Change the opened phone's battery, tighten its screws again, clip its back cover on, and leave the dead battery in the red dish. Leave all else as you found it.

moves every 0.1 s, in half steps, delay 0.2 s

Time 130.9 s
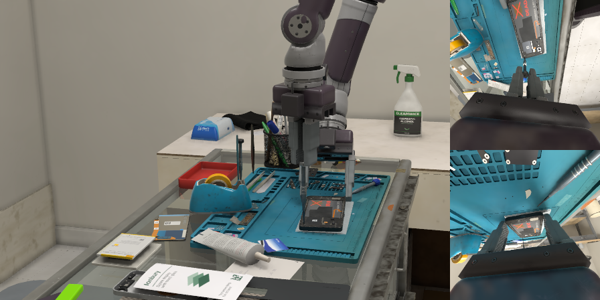C515 R544615588488580441598500480074e581507622 L531588556500600500591500459014e564470547

L502502500500382500500
L502502500500382500500
L502502500500384500500
L504502500500390502500
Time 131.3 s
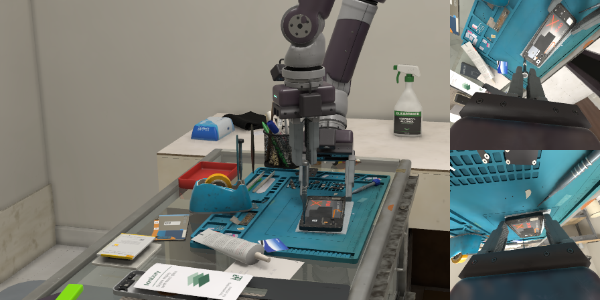C515 R544615588488580441598500480074e581507622 L531588556501600500587499549014e563470547

L504498500500430502500
L504492500500472500500
hold
Re502500500 Le494496501
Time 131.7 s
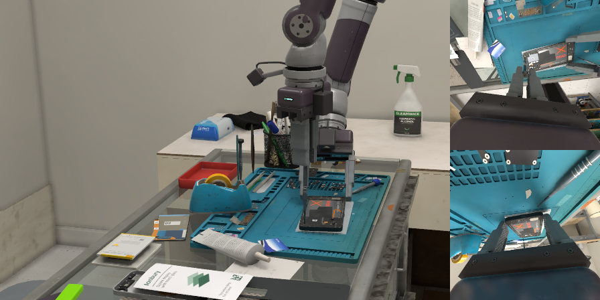C515 R544615588488580441598500480074e581507622 L531587556500600500560499580014e564469547

hold
L502498500
L502498500500504502500
L502498500500540502500
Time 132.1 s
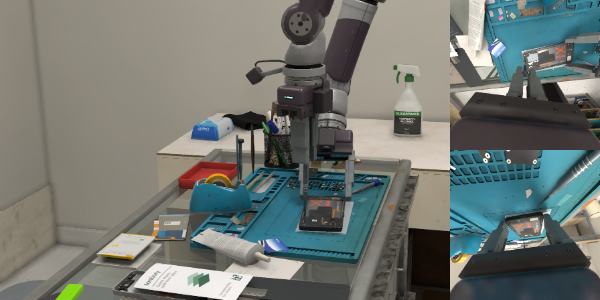C515 R544615588488580441598500480074e582507622 L531587556501600500560499580014e563469547

L502498500500582500500
L502498500500604500500
L502498500500610500500
L504498500500610500500
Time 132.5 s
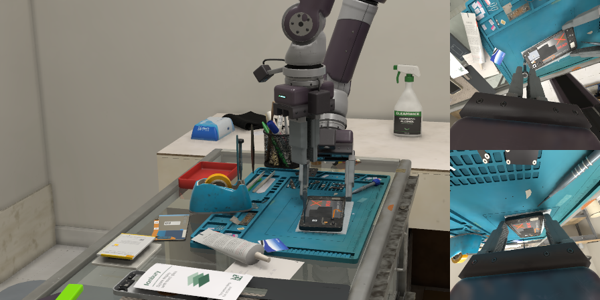C515 R544615588488580441598500480074e582507622 L531587556500600500590500543014e563468547

L504498500500612500500
L502498500500612500500
L502498500500612500500
L502498500500610500500
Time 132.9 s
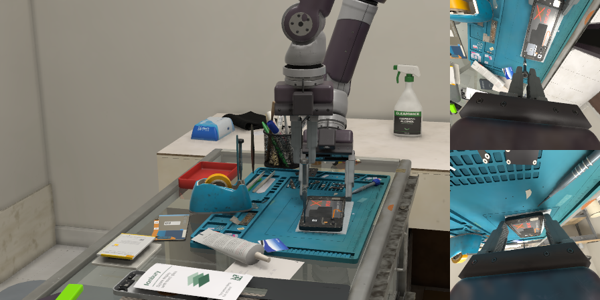C515 R544615588488580441598500480074e582507622 L531587556500600500593500464014e564469547

L502498500500610500500
L502498500500610500500
L504498500500612500500
L504498500500610502500
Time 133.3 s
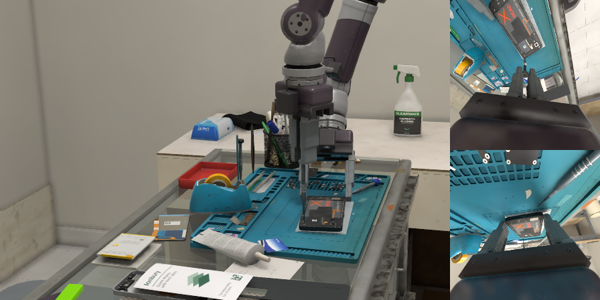C515 R544615588488580441598500480074e582507622 L531587556501600500539500408014e563469547

L504498500500612502500
L502498500500612500500
L502498500500612500500
L502498500500610500500
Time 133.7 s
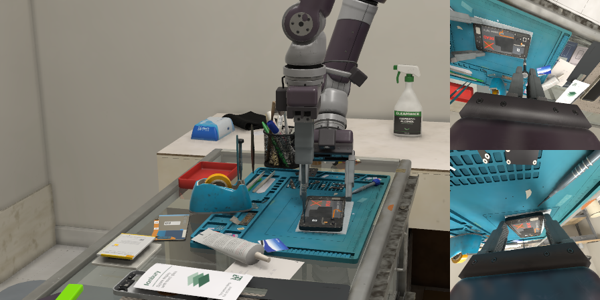C515 R544615588488580441598500480074e582507622 L531587556500600501461501408014e564469547

L504498500498612502500
L504498500498610502500
L504498500500610500500
L502498500500610500500
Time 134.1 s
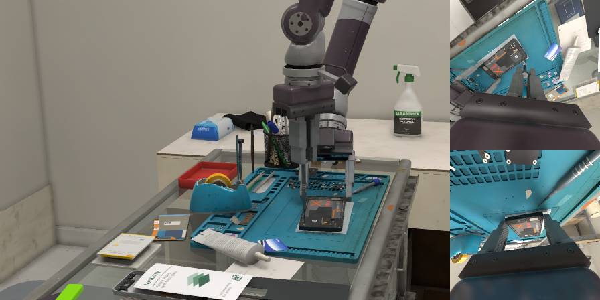C515 R544615588488580441598500480074e582507622 L531587556500600500406500465014e564469547

L502498500500610500500
L502498500500612502500
L502498500500612502500
L502498500500610500500
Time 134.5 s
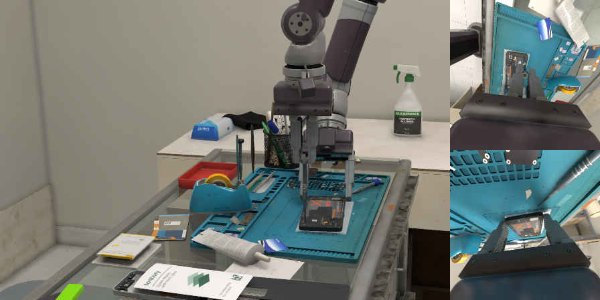C515 R544615588488580441598500480074e582507622 L531587555500600500410500543014e564469547

L502498502500610500500
L502498500500612500500
L504498500500608500500
L504498500500572500500
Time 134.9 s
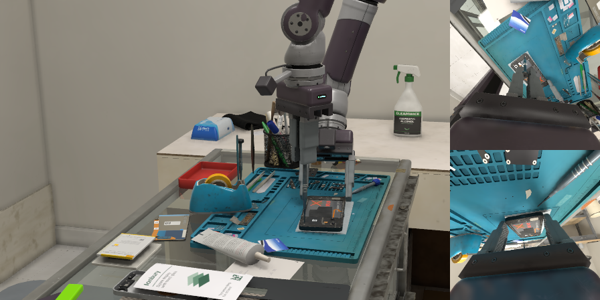C515 R544615588488580441598500480074e582507622 L531587556500600500468500595014e564469547

hold
L502500500
L502500500500500500500
hold
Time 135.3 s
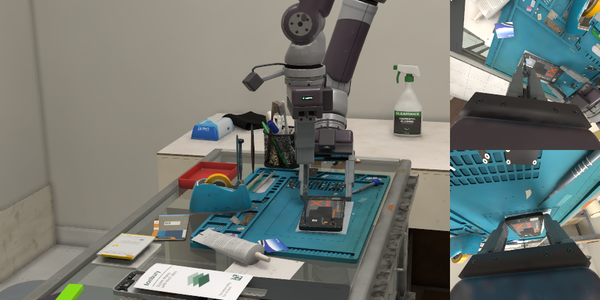C515 R544615588488580441598500480074e582507622 L531587556501600500499500600014e564469547

hold
L502498502
L502500504
L502502504
L502502502
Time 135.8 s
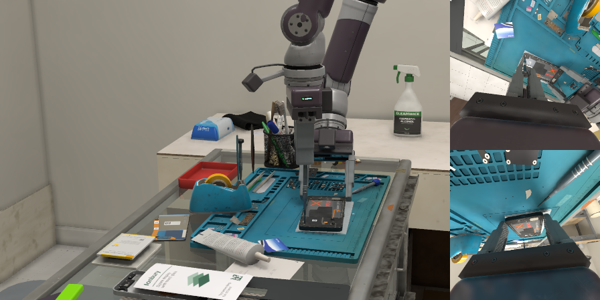C515 R544615588488580441598500480074e582507622 L531587556501600500499500600014e563469547

hold
L502500500
L502500500502502502500
hold
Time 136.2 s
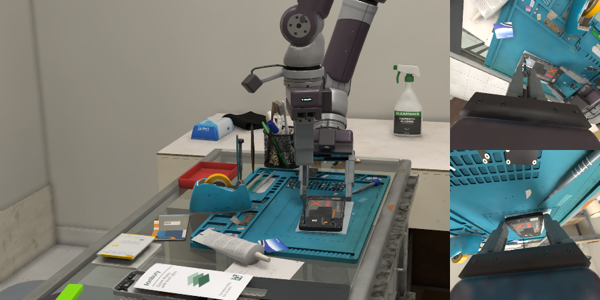C515 R544615588488580441598500480074e582507622 L531588556501600500499500600014e563469547

L502500500500500500500
hold
hold
hold
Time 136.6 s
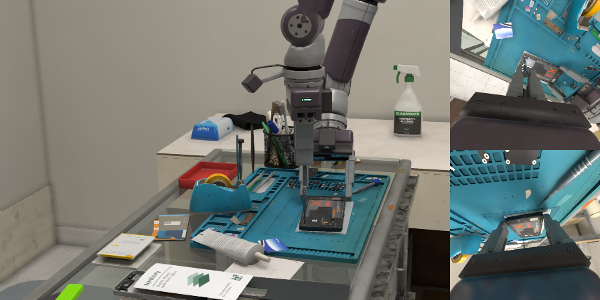C515 R544615588488580441598500480074e582507622 L531588556501600500500500600014e563469547

hold
L502502500500492502500
L502502500500454500500
L502500500500412500500
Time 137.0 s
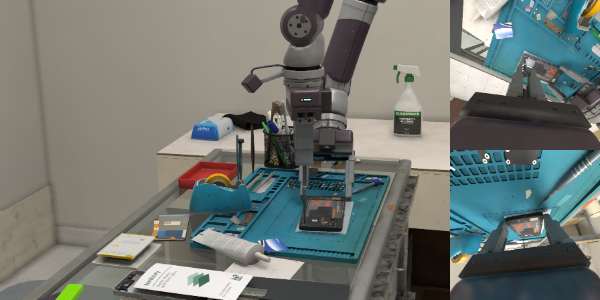C515 R544615588488580441598500480074e582507622 L530588556500600500498500600014e563469547

L502500498500390500500
L502502498500384500500
L502502500500384500500
L504500500500384500500
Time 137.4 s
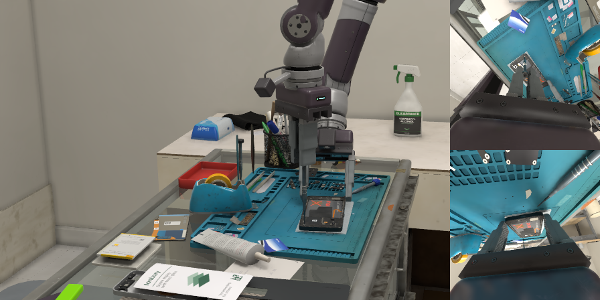C515 R544615588488580441598500480074e582507622 L530588556500600500433500574014e563469547

L504500500500382500500
L502502500500382500500
L502502500500384500500
L504500500500384500500
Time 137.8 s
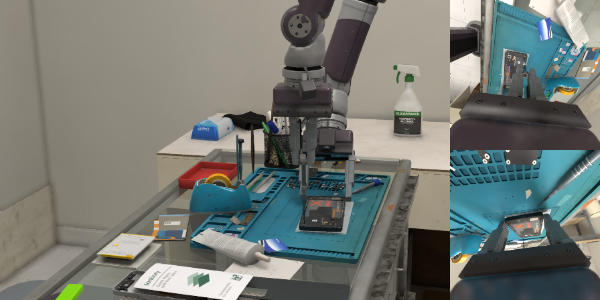C515 R544615588488580441598500480074e582507622 L530588556500600500400500500014e563469547

L504500500500384500500
L504502500502384500500
L504502500502384500500
L504500500500384500500
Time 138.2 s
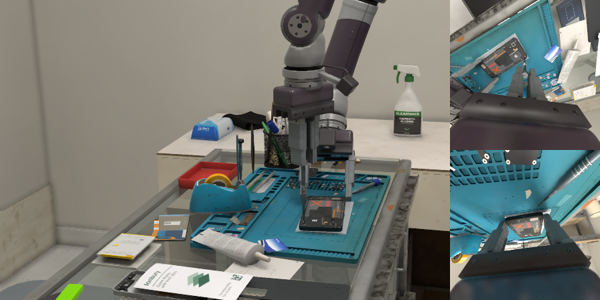C515 R544615588488580441598500480074e582507622 L531588556500600500433500426014e563469547

L504500500500384500500
L502500500500384500500
L502500500502384500500
L502502500502384500500
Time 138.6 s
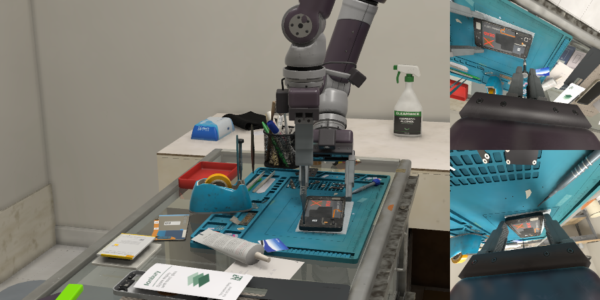C515 R544615588488580441598500480074e582507622 L531587556500600500520500402014e563469547

L504500502500382500500
L502500502500384500500
L502502502500384500500
L502500500502384500500
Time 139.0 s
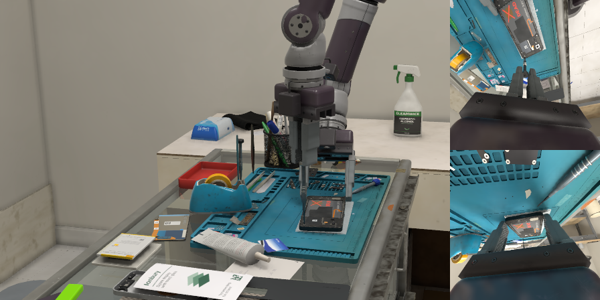C515 R544615588488580441598500480074e582507622 L531587556500600500581500441014e563469547

L502500500500384500500
L502502500500384500500
L502502502500386502500
L502500500500392502500
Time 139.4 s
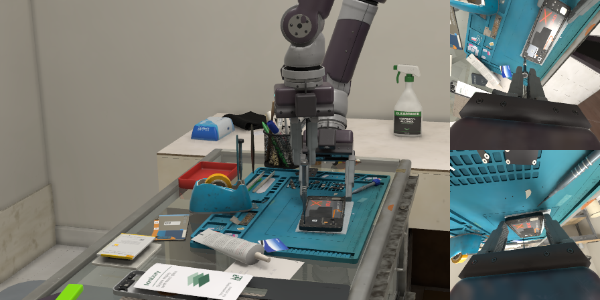C515 R544615588488580441598500480074e582507622 L531588556501600500598499520014e563469547

L502496500500430500500
L502492500500480500500
L502492500500542502500
L504494500500588500500
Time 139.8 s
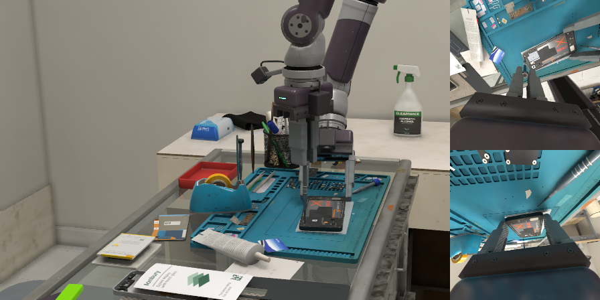C515 R544615588488580441598500480074e582507622 L531587556500600500576499564014e564469547

L504496500500610500500
L502498500500614500500
L502498500500614500500
L502498500500614500500
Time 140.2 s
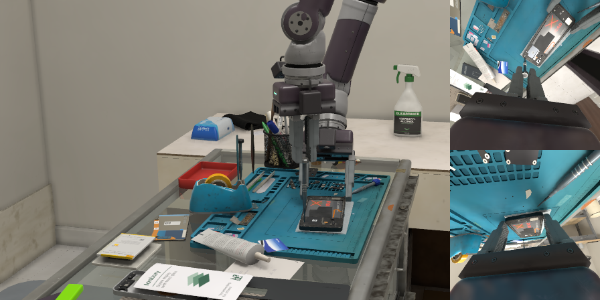C515 R544615588488580441598500480074e582507622 L531587556500600500600500498014e564469547

L504498500500614500500
L504498500500614500500
L502498500500616500500
L502498500500614500500
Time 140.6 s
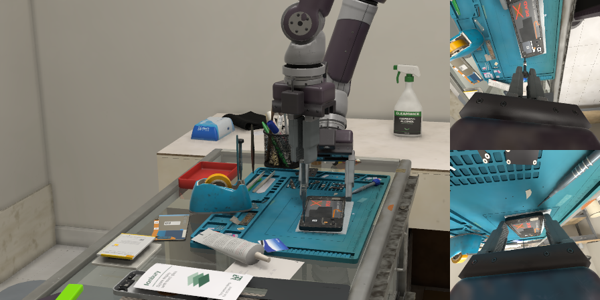C515 R544615588488580441598500480074e582507622 L531587556500600500566500425014e564469547

L502498500500616500500
L502498500500614500500
L502498500500616502500
L502498500500614502500
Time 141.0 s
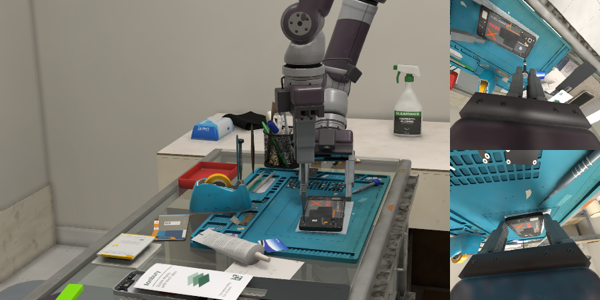C515 R544615588488580441598500480074e582507622 L531587556501600500489500401014e564469547

L502498500500616500500
L502498500500616500500
L502498500500614502500
L502498500500614502500
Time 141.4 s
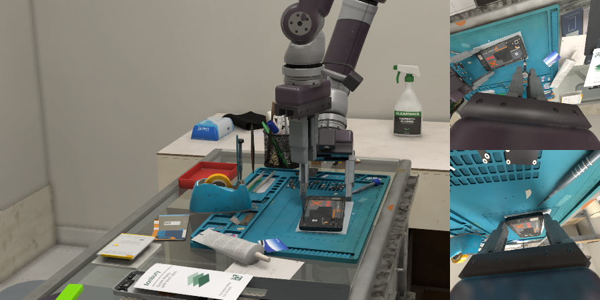C515 R544615588488580441598500480074e582507622 L531587556501600501413501450014e564469547

L502498500498616502500
L502498500498616500500
L504498502500616500500
L504498502500616500500
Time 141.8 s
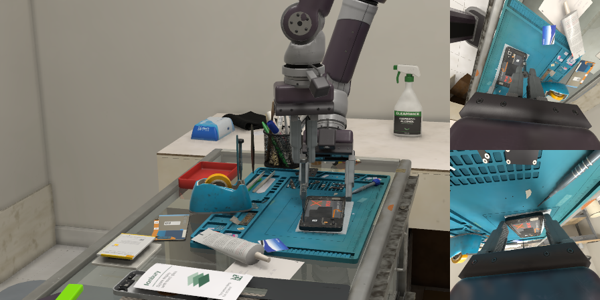C515 R544615588488580441598500480074e582507622 L530587556500600500402500521014e564469547

L502498500500614502500
L502498500500614502500
L504498500500614500500
L504498500500608500500
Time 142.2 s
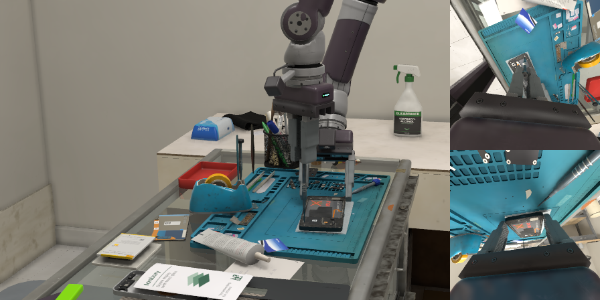C515 R544615588488580441598500480074e582507622 L530587556500600500449500586014e564469547

L502498500500570500500
L502500500
hold
L502500500500500500500
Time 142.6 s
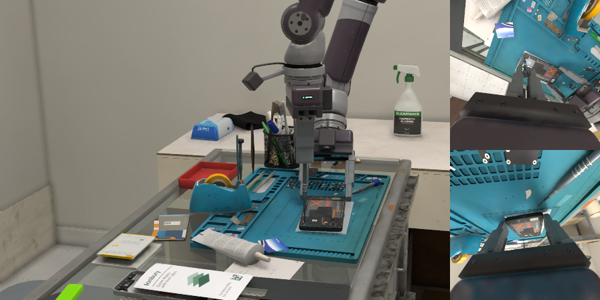C515 R544615588488580441598500480074e582507622 L531587556500600500499500600014e564469547

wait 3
L504500502
L502504502500492500500
L502504502500454500500
L502500500500412500500
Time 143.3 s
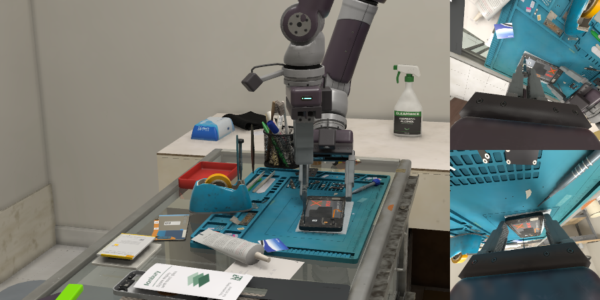C515 R544615588488580441598500480074e582507622 L531587556500600500499500600014e563469547

L504500500500390500500
L504500500500384500500
L504500500500384500500
L502500500500384500500
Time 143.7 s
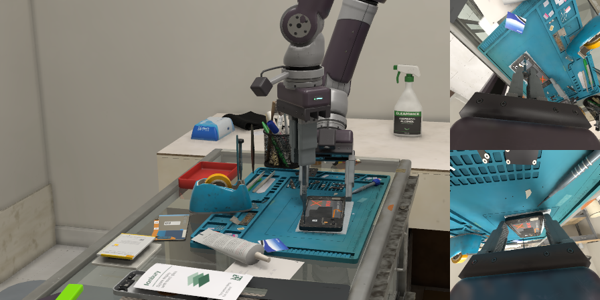C515 R544615588488580441598500480074e582507622 L530587556500600500441500581014e563469547

L504500500500386500500
L504500500502386500500
L504500500502384500500
L504500500500384500500
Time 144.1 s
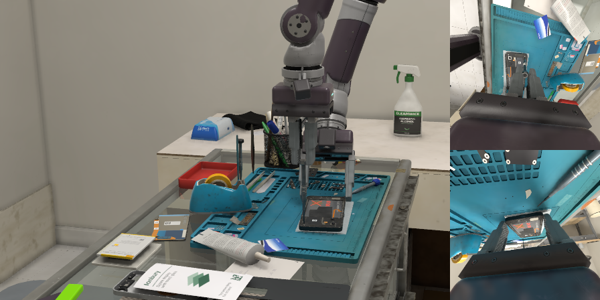C515 R544615588488580441598500480074e582507622 L531587556500600500400500510014e564469547

L504500500500386500500
L504500500500386498500
L504500500502384498500
L504500500502386500500
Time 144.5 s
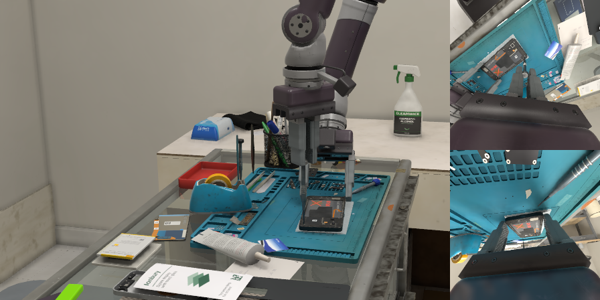C515 R544615588488580441598500480074e582507622 L531587556500600500426500433014e564469547

L504500502500386500500
L502500502500384500500
L502500502502384500500
L502500500502386500500
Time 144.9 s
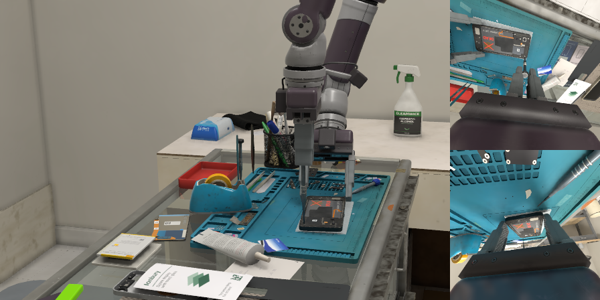C515 R544615588488580441598500480074e582507622 L531587556500600500500500400014e564469547

L502500500502386500500
L502500502500384500500
L502500502500386500500
L502500502500384500500
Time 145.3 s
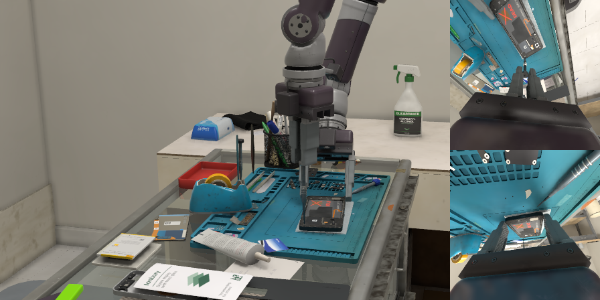C515 R544615588488580441598500480074e582507622 L531587556500600500574500433014e563469547

L502500500502386500500
L502500500502384500500
L504500500500386502500
L504500500500392500500
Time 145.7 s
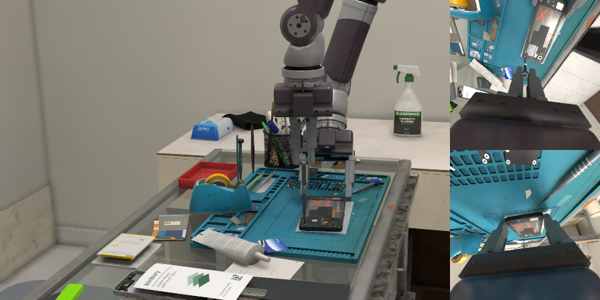C515 R544615588488580441598500480074e582507622 L531587556501600500600499510014e563469547

L502496502500432500500
L502492500500480500500
L502490500500542500500
L504494500500588500500
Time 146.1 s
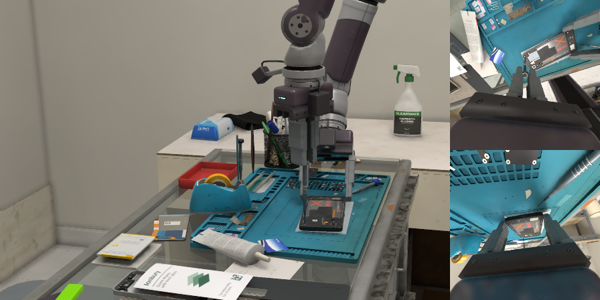C515 R544615588488580441598500480074e582507622 L531587556500600500576500565014e564469547

L504498500500610500500
L502498500500614500500
L502498500500614500500
L502498500500614500500
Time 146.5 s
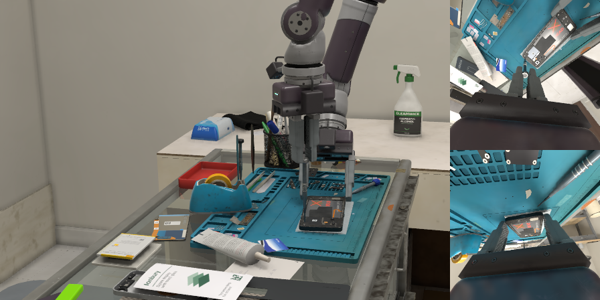C515 R544615588488580441598500480074e582507622 L531586556500600500600500509014e564469547

L504498500500614500500
L504498500500616500500
L504498500500616500500
L502498500500614500500
